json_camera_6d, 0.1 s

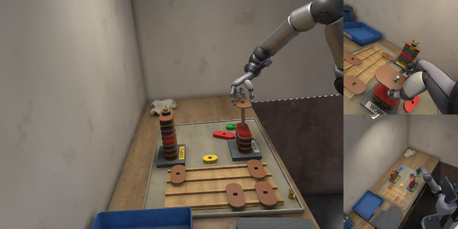R 266 -47 1101, 10 99 -6, -99 10 8, 32, tips 13 8 104, 12 69 105, 5 38 54, -8 36 48. Base. Camera 622, -11 -92 -38
{"arm": {"position": [0.266, -0.047, 1.101], "rotation": [-0.087, -0.054, -0.995, -0.991, 0.104, 0.081], "gripper": 0.032, "thumb": [0.013, 0.008, 0.104], "index": [0.012, 0.069, 0.105], "middle": [0.005, 0.038, 0.054], "ring": [-0.008, 0.036, 0.048]}, "base": [0.000, 0.000, 0.000]}

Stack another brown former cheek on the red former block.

{"arm": {"position": [0.269, -0.019, 1.113], "rotation": [-0.087, -0.053, -0.995, -0.991, 0.104, 0.081], "gripper": 0.017, "thumb": [0.014, 0.016, 0.104], "index": [0.014, 0.061, 0.105], "middle": [0.005, 0.038, 0.054], "ring": [-0.008, 0.036, 0.048]}, "base": [0.000, 0.000, 0.000]}
